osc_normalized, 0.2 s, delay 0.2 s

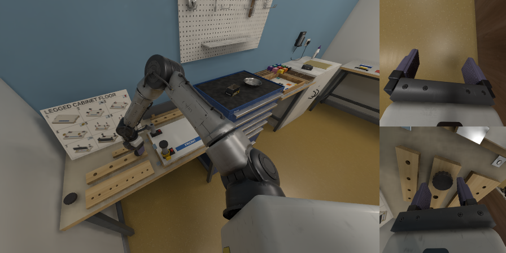R 500 -478 905, 0 0 -100, -92 39 0, 57. L 75 360 392, -31 44 -84, 93 31 -19, 94. Base. Head -85 44. Camera 167 -82 1490, 6 -72 -69, -100 -9 0

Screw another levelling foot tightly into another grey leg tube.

[0.002, -0.002, -0.070, 0.000, 0.000, 0.000, -0.21, 0.000, 0.000, 0.000, 0.000, 0.000, 0.000, -1.00, 0.000, 0.000, 0.000, 0.000, 0.000]
